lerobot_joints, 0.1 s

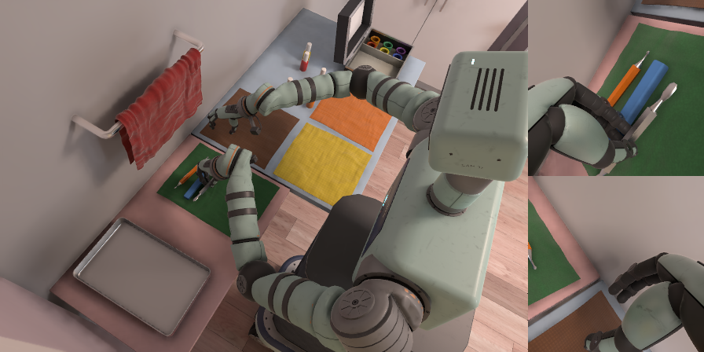R joints 50 48 -52 92 50 -58 58, 589 -177 62, 13 4 -99, 95 28 14, 46, tips 12 10 105, 18 68 105, 4 69 105. L joints 45 3 -36 81 33 -104 69, 527 -6 37, -4 15 -99, -99 15 7, 6, tips 12 -27 105, 17 -46 105, 4 -45 105. Torso joints 268. Base. Camera 219 419 969, 16 -49 -86, -87 -48 11
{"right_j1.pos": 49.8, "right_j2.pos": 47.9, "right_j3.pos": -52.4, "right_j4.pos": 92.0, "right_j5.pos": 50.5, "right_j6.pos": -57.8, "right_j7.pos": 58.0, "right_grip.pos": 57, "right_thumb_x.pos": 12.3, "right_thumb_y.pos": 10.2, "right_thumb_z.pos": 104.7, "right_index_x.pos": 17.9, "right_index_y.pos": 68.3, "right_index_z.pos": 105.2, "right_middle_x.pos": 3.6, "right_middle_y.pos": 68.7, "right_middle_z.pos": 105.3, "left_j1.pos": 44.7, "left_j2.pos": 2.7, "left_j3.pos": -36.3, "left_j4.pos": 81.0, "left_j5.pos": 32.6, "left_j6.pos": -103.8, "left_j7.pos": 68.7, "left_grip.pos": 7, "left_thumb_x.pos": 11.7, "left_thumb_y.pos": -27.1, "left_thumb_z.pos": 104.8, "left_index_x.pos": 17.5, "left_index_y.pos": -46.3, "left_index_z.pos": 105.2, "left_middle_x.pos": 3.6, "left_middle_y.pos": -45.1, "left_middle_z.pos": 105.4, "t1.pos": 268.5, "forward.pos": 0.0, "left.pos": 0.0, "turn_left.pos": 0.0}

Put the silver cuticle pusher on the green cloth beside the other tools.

{"right_j1.pos": 49.8, "right_j2.pos": 47.9, "right_j3.pos": -52.4, "right_j4.pos": 92.0, "right_j5.pos": 50.4, "right_j6.pos": -57.8, "right_j7.pos": 58.0, "right_grip.pos": 57, "right_thumb_x.pos": 12.6, "right_thumb_y.pos": 10.5, "right_thumb_z.pos": 104.7, "right_index_x.pos": 17.9, "right_index_y.pos": 68.4, "right_index_z.pos": 105.2, "right_middle_x.pos": 3.6, "right_middle_y.pos": 68.5, "right_middle_z.pos": 105.3, "left_j1.pos": 46.2, "left_j2.pos": 0.9, "left_j3.pos": -37.7, "left_j4.pos": 76.0, "left_j5.pos": 30.3, "left_j6.pos": -102.6, "left_j7.pos": 73.4, "left_grip.pos": 0, "left_thumb_x.pos": 11.4, "left_thumb_y.pos": -34.4, "left_thumb_z.pos": 102.8, "left_index_x.pos": 17.0, "left_index_y.pos": -42.2, "left_index_z.pos": 104.0, "left_middle_x.pos": 3.8, "left_middle_y.pos": -42.4, "left_middle_z.pos": 104.0, "t1.pos": 268.6, "forward.pos": 0.0, "left.pos": 0.0, "turn_left.pos": 0.0}
